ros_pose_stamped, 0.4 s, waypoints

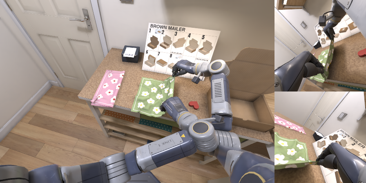R 648 -219 898, 27 25 -93, 68 63 37, 0, tips 11 43 125, 21 47 125, 4 54 129, -12 46 121, -28 49 109. L 419 -157 897, 36 10 -93, -89 -26 -38, 0, tips 14 -43 126, 21 -52 126, 3 -51 127, -13 -47 122, -28 -49 109. Base. Head 0 51. Camera 109 -2 1414, 63 0 -78, 0 -100 0
right_pose: {position: {x: 0.6481, y: -0.2192, z: 0.8977}, orientation: {x: 0.396, y: 0.898, z: 0.174, w: 0.075}}
right_gripper: {position: 0.0000}
right_thumb: {thumb_x: 0.0106, thumb_y: 0.0434, thumb_z: 0.1251}
right_index: {index_x: 0.0205, index_y: 0.0475, index_z: 0.1247}
right_middle: {middle_x: 0.0037, middle_y: 0.0538, middle_z: 0.1287}
right_ring: {ring_x: -0.0119, ring_y: 0.0461, ring_z: 0.1207}
right_little: {little_x: -0.0278, little_y: 0.0487, little_z: 0.1093}
left_pose: {position: {x: 0.4193, y: -0.1569, z: 0.8975}, orientation: {x: -0.784, y: 0.591, z: -0.115, w: 0.153}}
left_gripper: {position: 0.0000}
left_thumb: {thumb_x: 0.0138, thumb_y: -0.0430, thumb_z: 0.1255}
left_index: {index_x: 0.0209, index_y: -0.0516, index_z: 0.1260}
left_middle: {middle_x: 0.0030, middle_y: -0.0509, middle_z: 0.1272}
left_ring: {ring_x: -0.0127, ring_y: -0.0472, ring_z: 0.1219}
left_little: {little_x: -0.0278, little_y: -0.0490, little_z: 0.1094}
base: {forward: 0.0000, left: 0.0000, turn_left: 0.000}
head: {pan: -0.001, tilt: 0.891}

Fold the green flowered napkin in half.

right_pose: {position: {x: 0.6669, y: -0.1619, z: 0.8949}, orientation: {x: 0.390, y: 0.915, z: 0.092, w: 0.039}}
right_thumb: {thumb_x: 0.0168, thumb_y: 0.0650, thumb_z: 0.1174}
right_index: {index_x: 0.0193, index_y: 0.0379, index_z: 0.1206}
right_middle: {middle_x: 0.0043, middle_y: 0.0420, middle_z: 0.1225}
right_little: {little_x: -0.0277, little_y: 0.0487, little_z: 0.1093}
left_pose: {position: {x: 0.4377, y: -0.1005, z: 0.8937}, orientation: {x: -0.819, y: 0.569, z: -0.040, w: 0.060}}
left_thumb: {thumb_x: 0.0167, thumb_y: -0.0647, thumb_z: 0.1177}
left_index: {index_x: 0.0196, index_y: -0.0377, index_z: 0.1208}
left_middle: {middle_x: 0.0049, middle_y: -0.0423, middle_z: 0.1232}
left_ring: {ring_x: -0.0126, ring_y: -0.0480, ring_z: 0.1218}
left_little: {little_x: -0.0275, little_y: -0.0494, little_z: 0.1093}
base: {forward: 0.0002, left: 0.0005, turn_left: -0.001}
head: {pan: -0.001, tilt: 0.888}
